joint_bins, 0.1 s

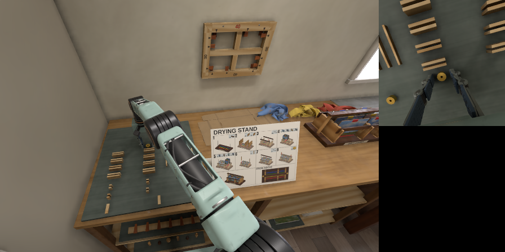R joints -25 78 -6 36 6 67 20, 669 269 35, 0 0 -100, -2 100 0, 46. Torso joints 454. Base. Camera 3 123 747, 74 -11 -67, -15 -99 0

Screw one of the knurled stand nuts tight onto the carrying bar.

128 124 128 137 128 121 127 26 128 128 128 128
